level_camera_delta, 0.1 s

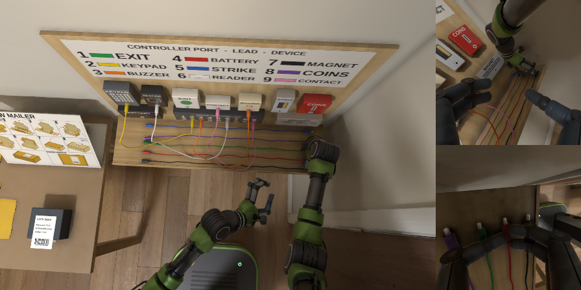R 326 1264 217, -1 97 -24, -5 -24 -97, 3, tips 0 -11 128, 12 9 131, -12 8 130. L 155 1095 96, 67 21 71, 41 70 -59, 48, tips 0 33 129, 12 -32 131, -12 -32 131. Base. Camera 1268, -2 98 22, 100 2 0

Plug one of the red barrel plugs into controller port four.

R501502507500500500497t500501500i500496498m500498499 L501500501500500500500t500500500i500500500m500500500
